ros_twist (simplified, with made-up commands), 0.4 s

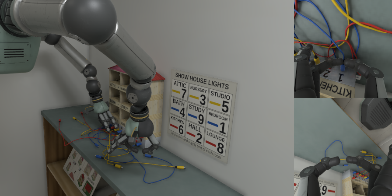R 355 -404 132, 20 17 -97, -65 76 0, 12, tips 0 -16 129, 23 102 129, 0 14 131, -23 103 129. L 545 137 15, 19 -25 -95, 12 97 -23, 1, tips 0 11 129, 23 -78 145, 0 -7 131, -23 -79 145. Base. Camera -170 -1054 542, 62 74 -25, 77 -63 4

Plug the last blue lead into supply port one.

right_twist: {linear: {x: 0.000, y: 0.000, z: 0.000}, angular: {x: 0.00, y: 0.00, z: 0.00}}
right_gripper: {position: 0.012}
right_thumb: {thumb_x: 0.000, thumb_y: 0.000, thumb_z: 0.000}
right_index: {index_x: 0.000, index_y: 0.000, index_z: 0.000}
right_middle: {middle_x: 0.000, middle_y: 0.000, middle_z: 0.000}
right_ring: {ring_x: 0.000, ring_y: 0.000, ring_z: 0.000}
left_twist: {linear: {x: 0.015, y: -0.001, z: 0.002}, angular: {x: -0.01, y: -0.01, z: 0.00}}
left_gripper: {position: 0.000}
left_thumb: {thumb_x: 0.000, thumb_y: 0.000, thumb_z: 0.000}
left_index: {index_x: 0.000, index_y: 0.000, index_z: 0.000}
left_middle: {middle_x: 0.000, middle_y: 0.000, middle_z: 0.000}
left_ring: {ring_x: 0.000, ring_y: 0.000, ring_z: 0.000}
cmd_vel: {linear: {x: 0.000, y: 0.000}, angular: {z: 0.000}}
